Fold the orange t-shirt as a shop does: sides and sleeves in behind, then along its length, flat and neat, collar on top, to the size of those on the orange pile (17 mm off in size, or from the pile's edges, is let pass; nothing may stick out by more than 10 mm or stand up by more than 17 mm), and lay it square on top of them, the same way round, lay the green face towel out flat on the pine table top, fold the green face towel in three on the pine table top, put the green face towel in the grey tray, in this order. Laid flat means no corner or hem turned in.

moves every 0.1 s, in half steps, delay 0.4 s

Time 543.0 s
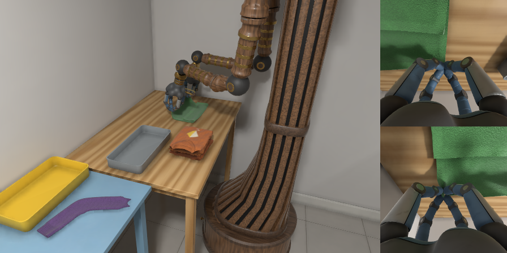C528 R500679705476597509411482457010t500484676i515498675m498514675r487501675e612609659 L477678642475597509540518410002t500512675i510501674m500490673r489500674e559607556

R527494491505498513500e561484521 L525494485505500513500
R525496490505500513500 L524496487506500512500r509500495
R525498490503500512500 L526498488506500512500
R524498492504500511500i490502495 L524498487504500511500
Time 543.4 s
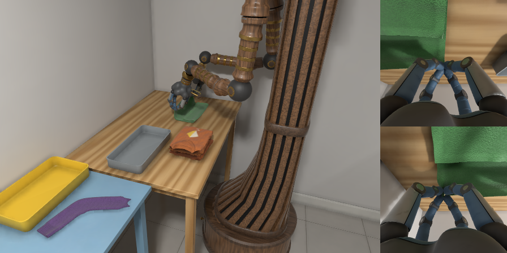C528 R505676704465593513414474456010t500484676i515498675m498514675r487501675e627606664 L482675640465593512537526411002t500512674i510501674m500490673r489500674e559609543

R524498492504500511500r510499495 L524498487505500509500
R520498490502500510500 L522498491505500509500e486496469
R520498492503500508500m502489494 L518500491503500508500
R517498493504500506500t500507497i490502494 L515500492502500505500
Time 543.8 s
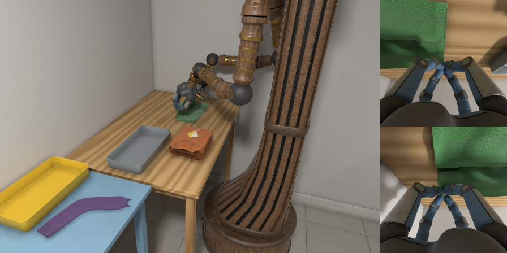C528 R510676702457589516417467455010t500484676i515498675m498514675r487501675e640602667 L487674638456589516535533412002t500512675i510501674m500490673r489500675e558609531

R516500494502500505500 L515500492502500505500
R510500494500498504500 L512498494
Rt500507496i489502494m502488494r510499494
R501498498502500501500r511499494
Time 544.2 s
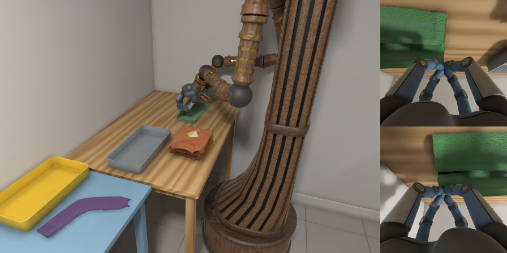C528 R514675701451585518419463455010t500484676i515498675m498514675r488501675e649599667 L491674636451585518533537413002t500512674i510501674m500490673r489500675e555608524

hold
hold
hold
R506498496t500508496 L507500495501500503500
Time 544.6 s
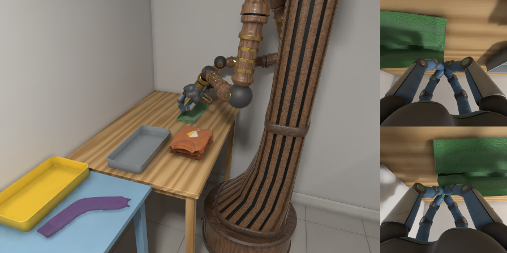C528 R516676700449584518420461454010t500485676i515498675m498514675r488501675e652597668 L493674636449584518532538413002t500512674i510501674m500490673r489500675e555608522

R509500495 L512500493
R512504494 L518502491503500504500
R514506494m502488493 L522504491502500505500
R517506493501500503500 L522506491502500505500
R517506493 L523506489502500505500
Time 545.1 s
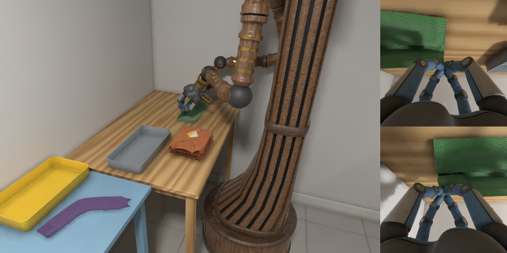C528 R516676700449584519420461454009t500485676i515498675m498514676r488501676e653597667 L493674635449584518532538413002t500512674i510501674m500490673r489500675e555608522

R517508493 L523508489504500506500
R517510493 L525510490504500506500
R517510493501500503500 L521512488502500505500
R515510492 L520512490502500505500
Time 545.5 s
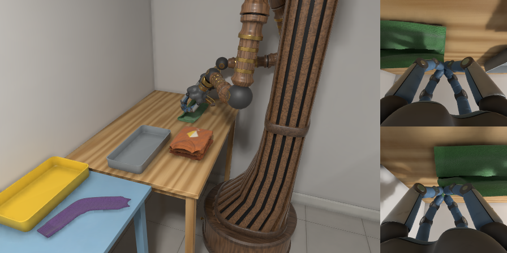C528 R519677699448583519420461454009t500485677i515498675m498514676r488501676e655596667 L497675634446582519530541414002t500512674i510501674m500490673r489500675e554607518

R514510494 L518514491
R512510494 L518514491501500503500t500496498
R511508496502500501500 L513512491501500503500e509500495
R508506497 L510510494501500503500e512500497
